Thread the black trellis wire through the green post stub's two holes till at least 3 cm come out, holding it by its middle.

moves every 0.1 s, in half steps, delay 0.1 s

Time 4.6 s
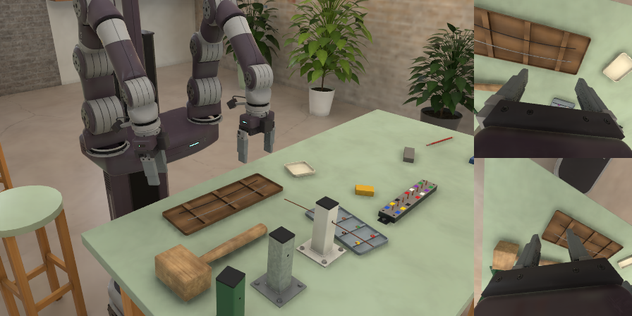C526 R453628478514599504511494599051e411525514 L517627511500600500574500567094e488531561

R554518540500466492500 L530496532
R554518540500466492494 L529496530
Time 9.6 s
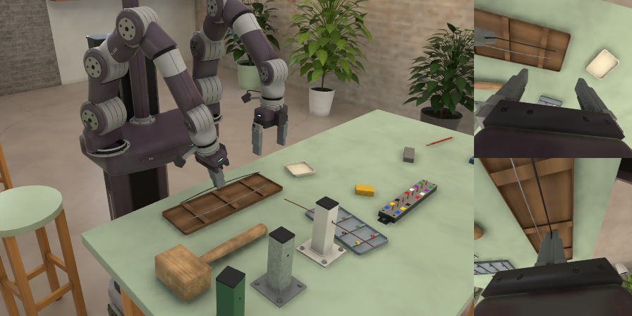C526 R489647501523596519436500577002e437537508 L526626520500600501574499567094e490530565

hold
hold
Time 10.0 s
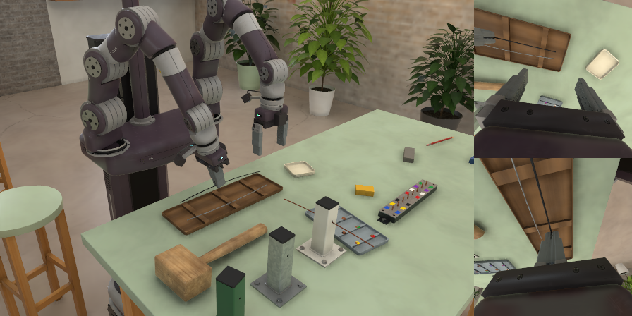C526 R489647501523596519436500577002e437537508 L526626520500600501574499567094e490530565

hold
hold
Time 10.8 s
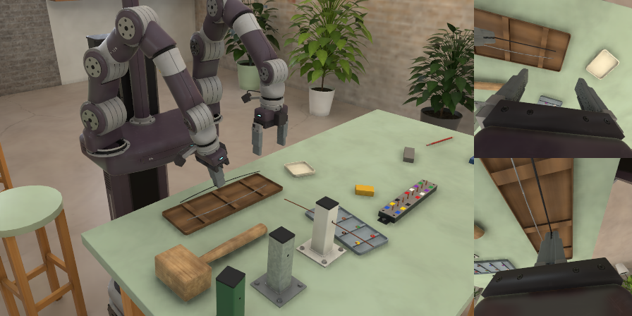C526 R489647501523596519436500577002e437537508 L526626520500600501574499567094e490530565

R488496476499512499500 L489498469493494501500
R481496463500516497500 L486496450490490501500
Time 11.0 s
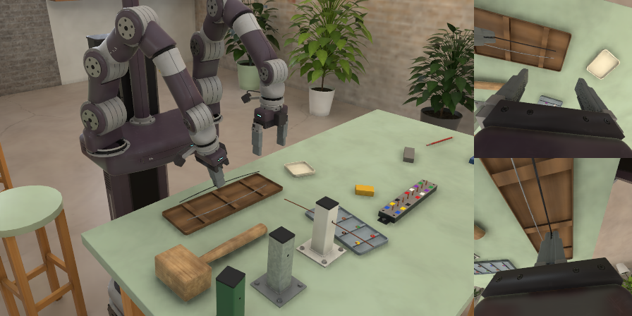C526 R488647500523596518438500579002e436536507 L525626518500600499573500568094e490531564

R474496450500522497500 L482494437486488500500
R468494437500528497500 L477494420482486501500
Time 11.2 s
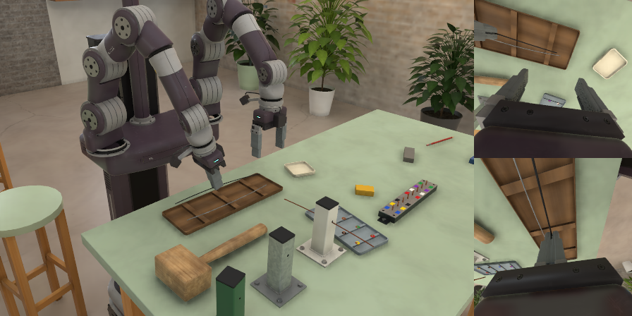C526 R486646495526595517444500583002e434536505 L524626512500600495570503571094e490531562

R464492430499532499500 L474494409480484502500
R462492425499536499500 L474494403480482502500
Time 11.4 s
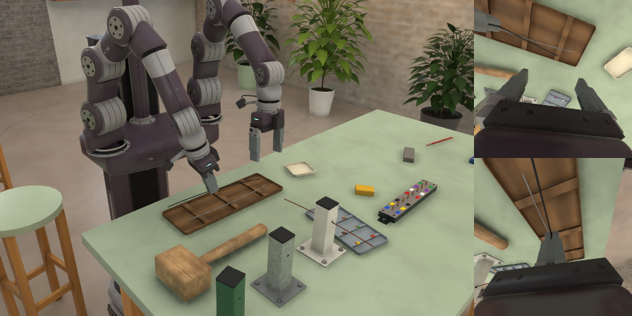C526 R482646487529595514453501589002e431535503 L521626502500599488566509574094e490533558

R462492425499536496500 L476492402477482502500
R462492425499536496500 L476492402477482502500
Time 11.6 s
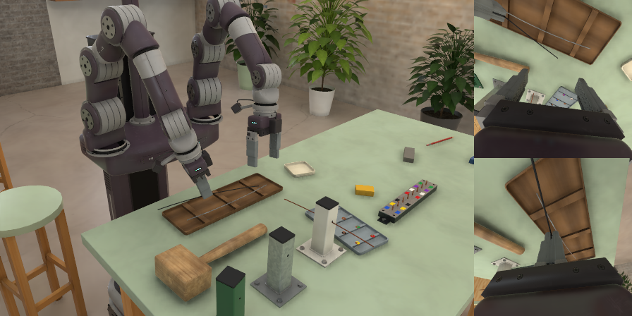C526 R479645479531594510466501594002e428535500 L519625491501598482561514578094e490534554

R462492425499534499500 L476492405477484502500
R462492423499534499500 L476492402477484502500
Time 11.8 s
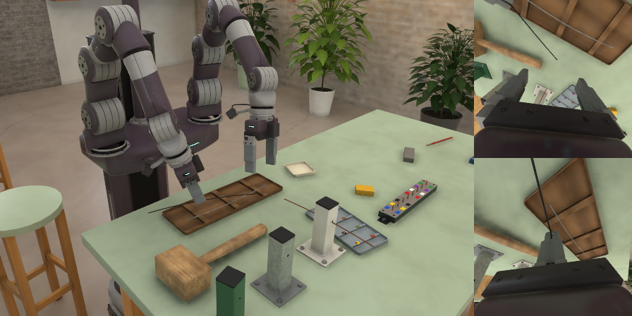C526 R475644471534594506479502598002e425535498 L516624481501597474556521581094e489537550

R462494425499534499500 L476490402477482502500
R462494425499536499500 L476492405477482502500
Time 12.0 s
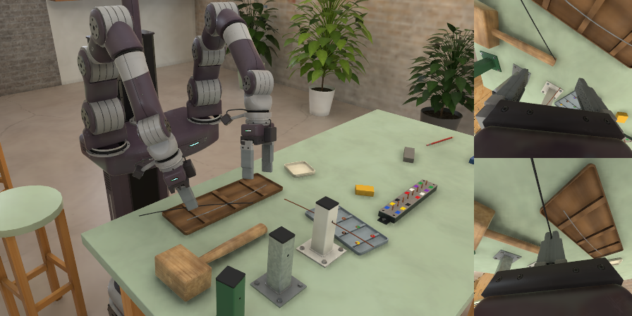C526 R470643462536593502491502600002e423536495 L514624470503594467550527582094e488539545

R462492425499536496500 L474492406479484501500
R462492425499534496500 L474492406484490501500
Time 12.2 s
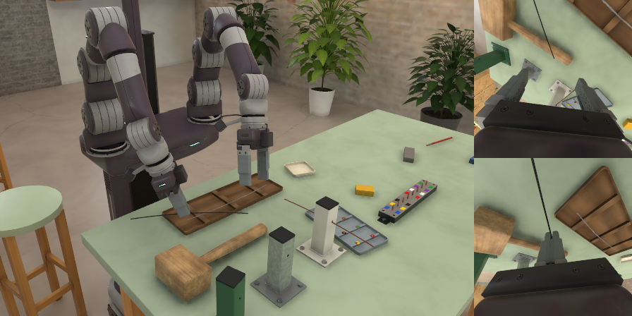C526 R466643454536593497505501600002e421536492 L511623459505592460544534583094e487542540

R462492423499534499500 L475496407490496501500
R464492424499536499500 L477510412
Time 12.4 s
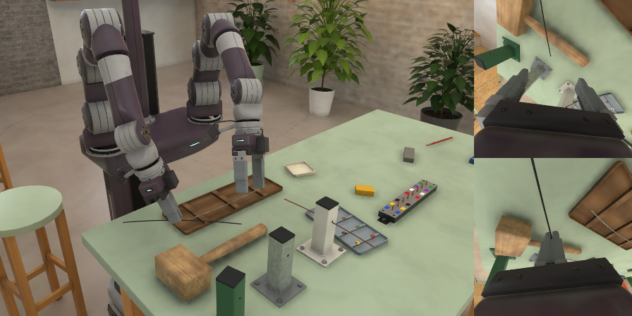C526 R462642445537592492517501598002e419537489 L509623448506590457542537583094e487547534

R462492425497536497500 L479524420
R461490424497534497500 L487538452
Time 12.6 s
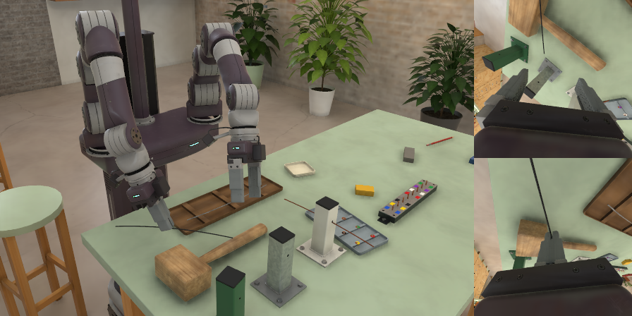C526 R458641436537592487531501595002e417538487 L506625439506590456541538583094e486555527

R462492425500534497500 L495546483
R471492429500528497500 L501538499
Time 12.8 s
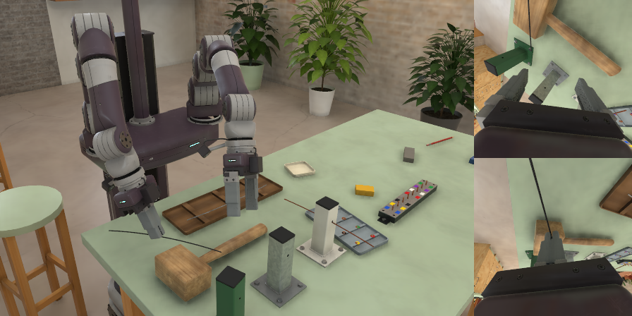C526 R454641428536592483542500591002e416539483 L505629434506590456541538583094e486558524

R480492433499520499500 L503524503
R498494452497512500500 L500510503
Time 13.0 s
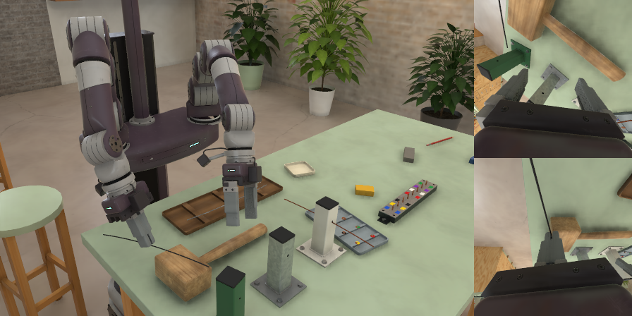C526 R451640420535591480551499586002e415541480 L505633434506589455542539582094e486559524

R512496472
R516496488
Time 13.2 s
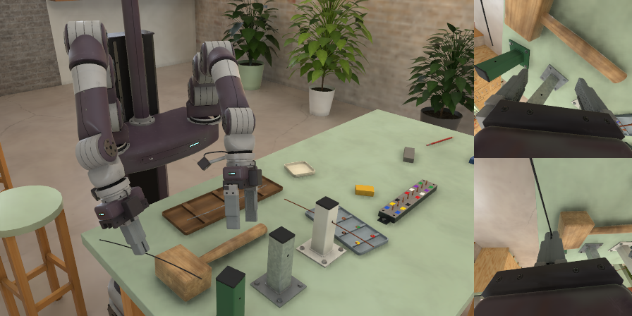C526 R451640415535591478554500584002e416542478 L505634434506589455542539582094e486559524

R513496496
hold
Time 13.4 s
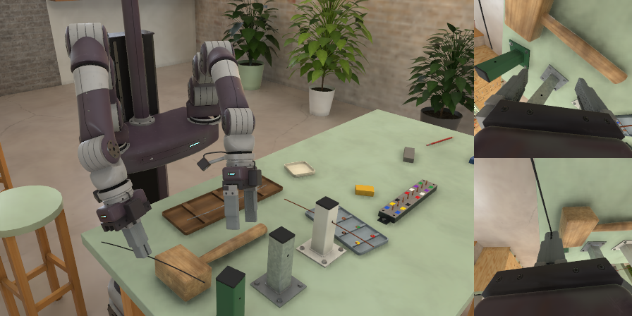C526 R453640414535591478554500584002e417542477 L505634434506589455542539582094e486559524

R501498501
hold
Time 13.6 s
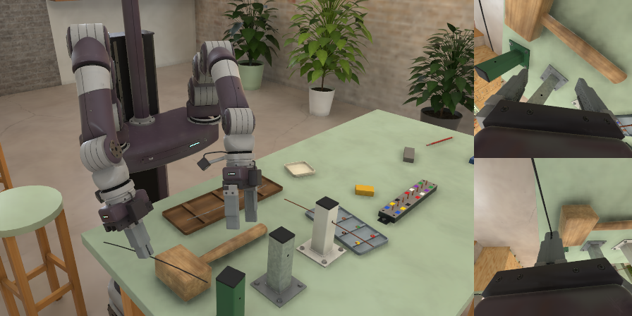C526 R453640413535591477554500584002e417543477 L505634434506589455542539582094e486559524

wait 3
L501498504
R501496504 L503498506
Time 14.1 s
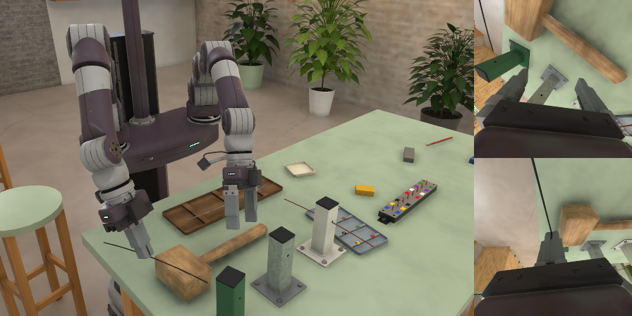C526 R453640413535591478554500584002e417543477 L505634434506589455542539582094e486559524

hold
hold
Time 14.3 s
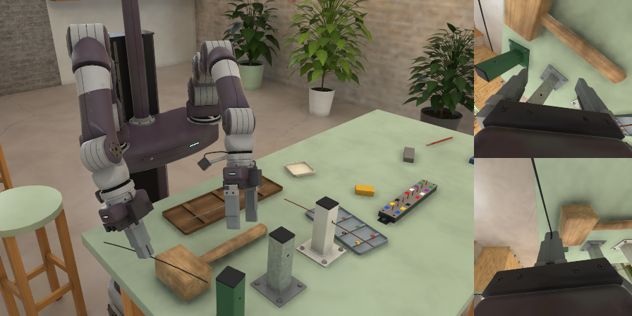C526 R454640414535591477554500584002e417542478 L505634434506589455542539582094e487559524

hold
R504498499
R510496493
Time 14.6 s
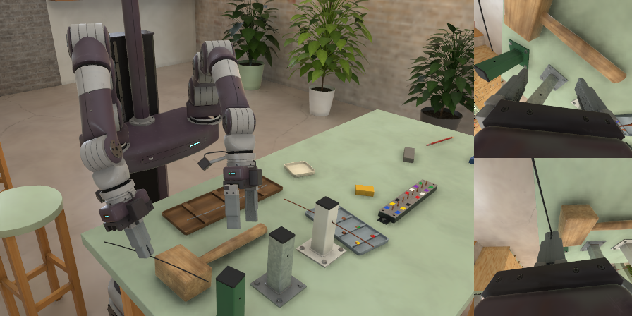C526 R454640414535591478554500584002e417543477 L505634434506589455542539582094e487559524

R514496489
R519496488
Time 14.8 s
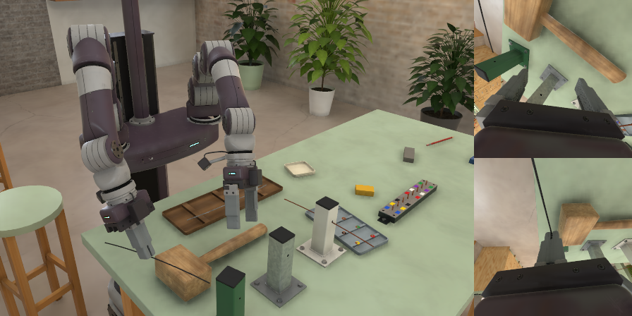C526 R455639412535591478554500584002e418543476 L505634434506589455542539582094e487559524

R519496491
R516496493
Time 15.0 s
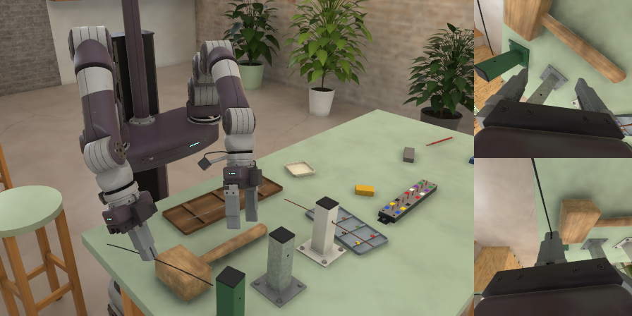C526 R457639411535591478554500584002e419544475 L505634434506589455542539582094e487559524

R510496496
hold
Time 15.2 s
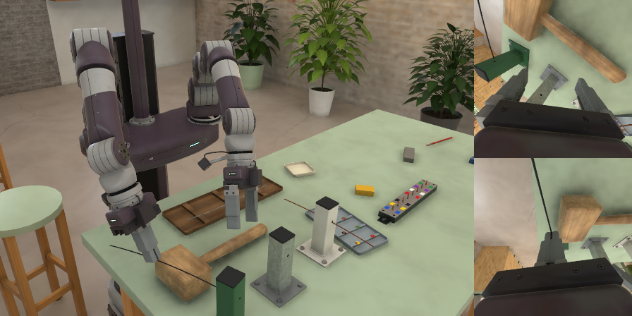C526 R459639410535591478554500584002e420545475 L505634434506589455542539582094e487559524

hold
hold
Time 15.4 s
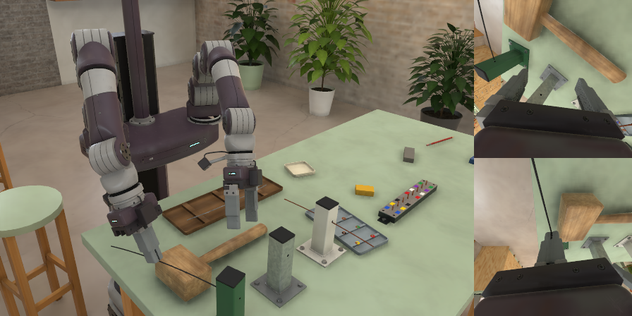C526 R459639410535591478554500584002e420545475 L505634434506589455542539582094e487559524

hold
R503498500
R506498497
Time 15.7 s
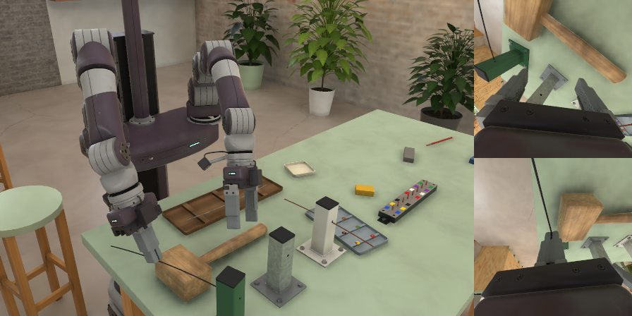C526 R459639409535591478554500584002e420545475 L505634434506589455542539582094e487559524

R510498496
R513498493
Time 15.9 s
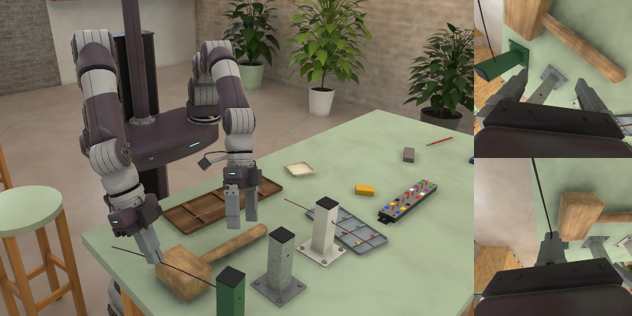C526 R460639409535591478554500584002e420546474 L505634434506589455542539582094e487559524

R516498493
R517498492
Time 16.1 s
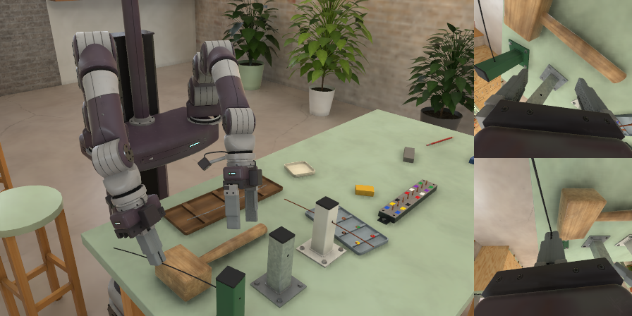C526 R462640408535591478554500584002e421547473 L505634434506589455542539582094e487559524

R519496491
R520496489
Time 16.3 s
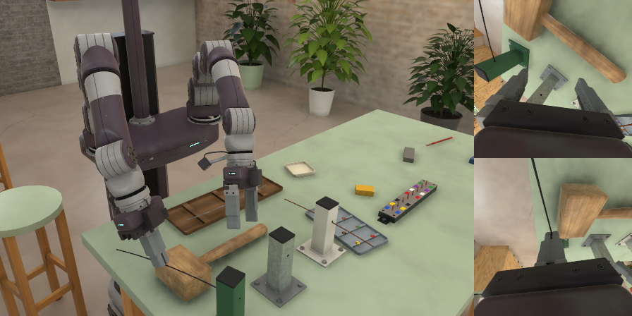C526 R464639406535591478554500584002e422548473 L505634434506589455542539582094e487559524

R520496489
R520498489
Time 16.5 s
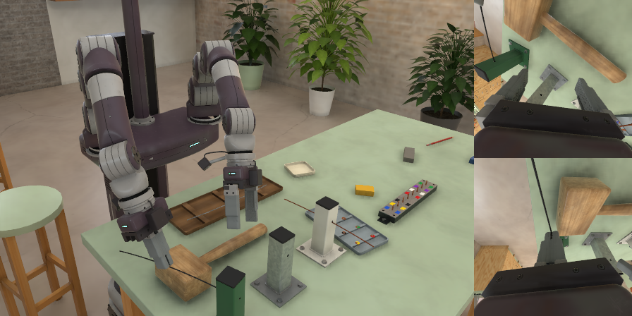C526 R466639405535591478554500584002e423549472 L505634434506589455542539582094e487559524

R522498488
R526496486
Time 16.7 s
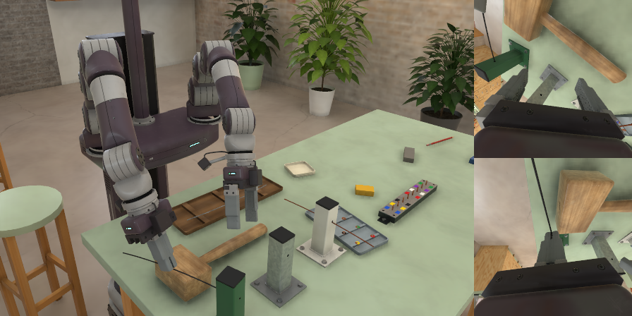C526 R468639403535591478554500584002e425550470 L505634434506589455542539582094e487559524

R529496484
R533498480
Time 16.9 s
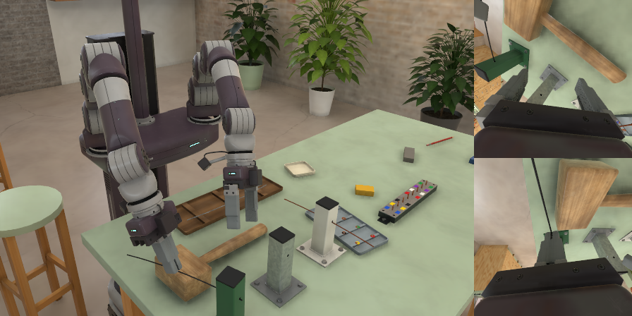C526 R472639401535591478554500584002e426552469 L505634434506589455542539582094e487559524

R537496478
R537496478
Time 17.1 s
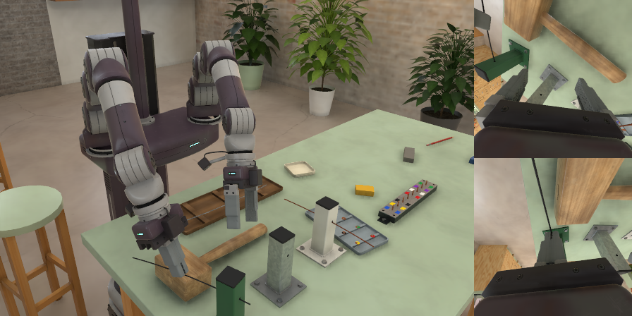C526 R476639399535591478554500584002e429555467 L505634434506589455542539582094e486559524

R530496482
R523496489
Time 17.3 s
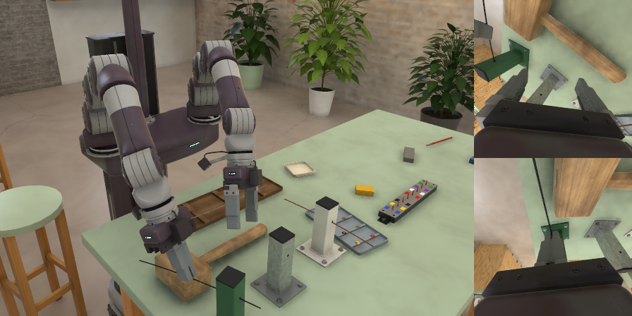C526 R479639396535591478554500584002e431558466 L505634434506589455542539582094e486559524

hold
R501496501
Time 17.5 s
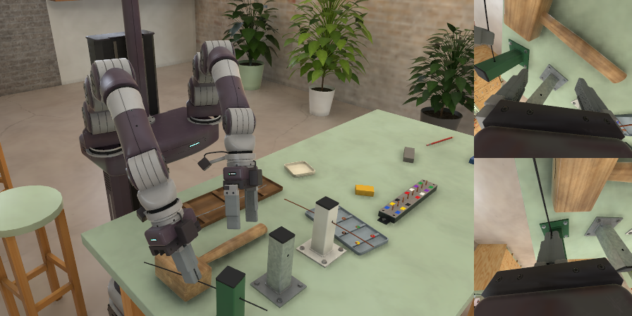C526 R481639395535591478554500584002e431559465 L505634434506589455542539582094e486559524

hold
hold
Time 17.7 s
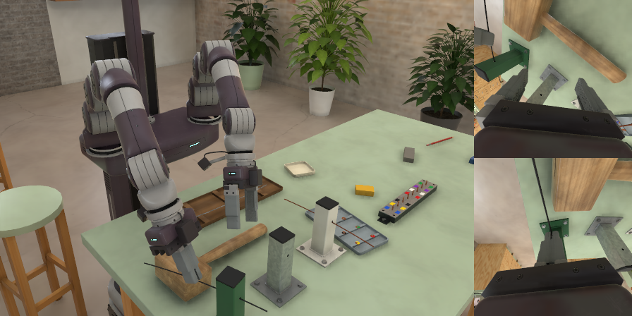C526 R481639395535591478554500584002e431559465 L505634434506589455542539582094e486559524

hold
R500498503500502500520
hold
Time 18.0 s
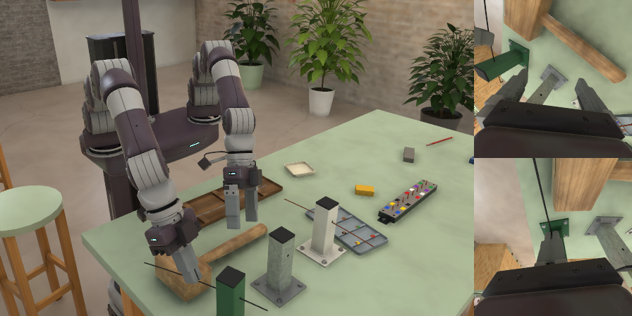C526 R481639395535591478554500584010e431559465 L505634434506589455542539582094e486559524

hold
hold
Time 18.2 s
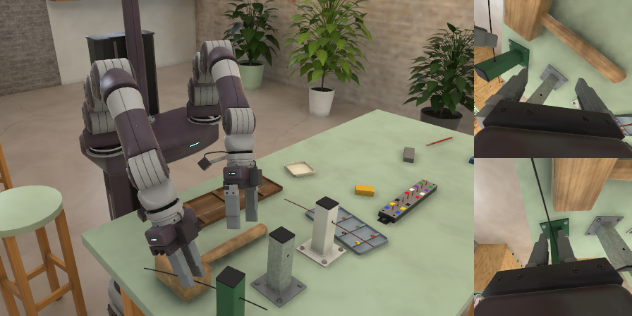C526 R481639395535591478554500584022e431559465 L505634434506589455542539582094e486559524

R500494503500500500508 L500496503
R498486504 L500490506
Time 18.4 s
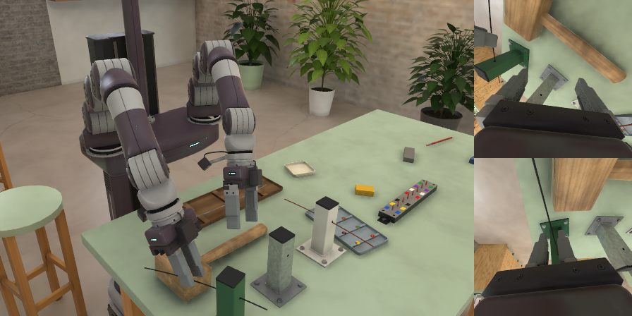C526 R481639395535591478554500584030e431559465 L505634434506589455542539582094e486559524

R494474506499500501520 L501482510
R490462510 L502474514
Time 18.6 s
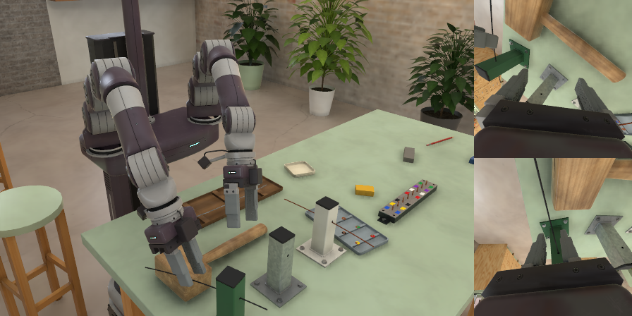C526 R480636395535591477554500584050e431558466 L506633435506589455542539582094e486558525

R484450515500500500520 L502468517
R473438521 L504462518
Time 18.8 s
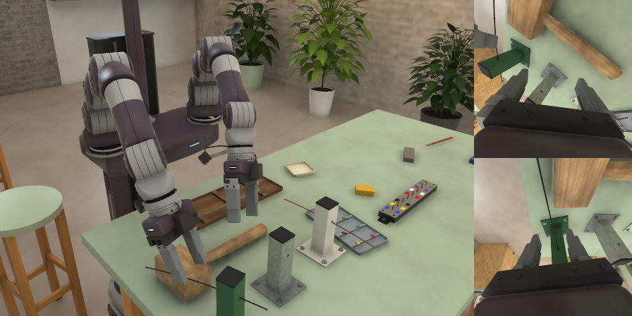C526 R479631397535591477554500584070e429554468 L506629436506589455542539582094e486555527

R465434527500498500519 L502462520
R465440527 L501464518
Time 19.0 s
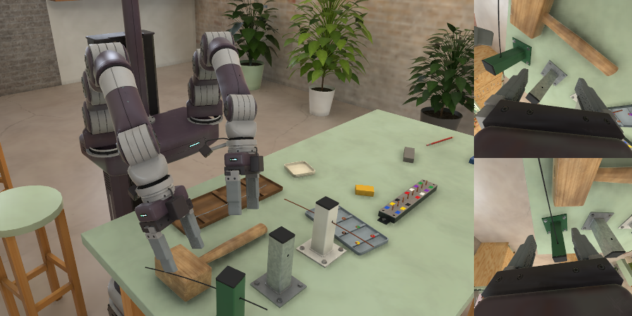C526 R475624399535591477554500584090e426549472 L506625438506589455541539582094e486553529

R470452523501500501504 L502472514
R478468518 L501480510
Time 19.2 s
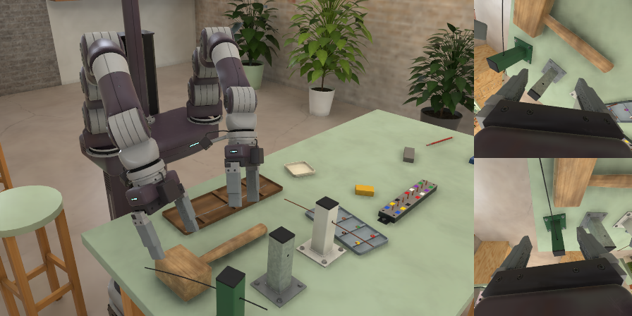C526 R471619402535591477554500584094e424545475 L506622440506589455542539582094e486551530

R487480510 L501486507
R493490507
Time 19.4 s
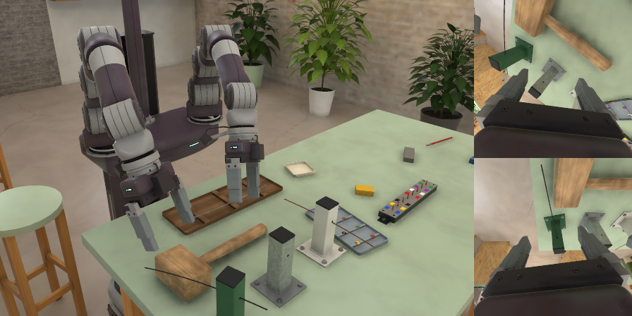C526 R470617403535591477554500584094e423543476 L506621440506589455542539582094e486550531

hold
hold
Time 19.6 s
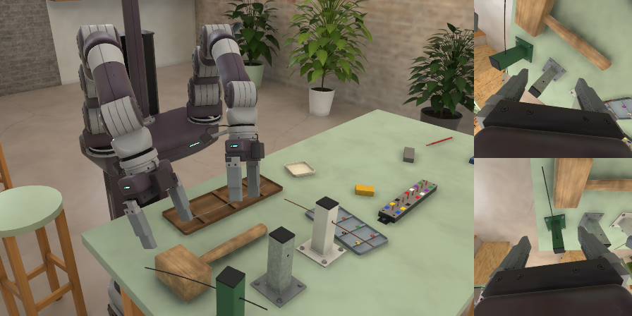C526 R469616403535591478554500584094e423543476 L506621440506589455542539582094e486550531

hold
hold
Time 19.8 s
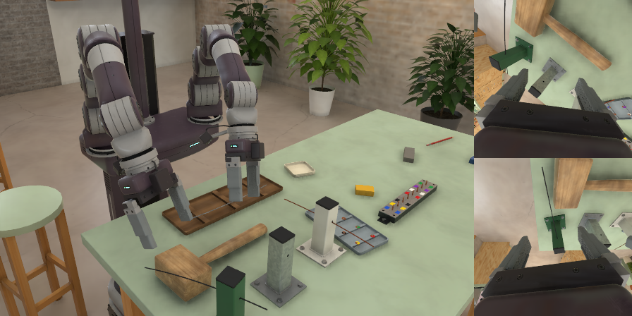C526 R469616403534591478554500584094e423543476 L506621440506589455542539582094e486550531

hold
hold
